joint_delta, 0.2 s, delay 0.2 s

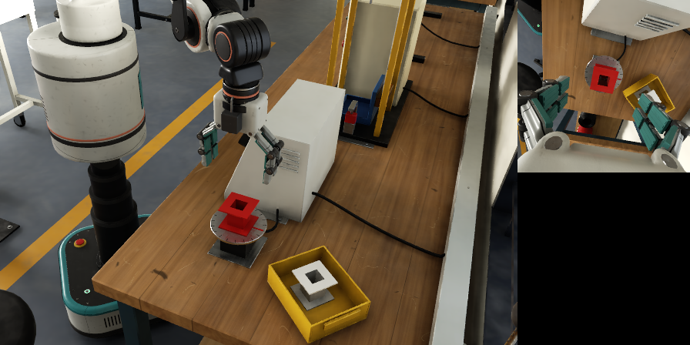R joints 75 48 126 0 90 -120, 219 -700 1063, 0 0 -100, 70 -71 0, 116. Torso joints 261. Camera -48 -1413 1619, 32 74 -60, 93 -37 4

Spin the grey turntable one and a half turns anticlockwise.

done
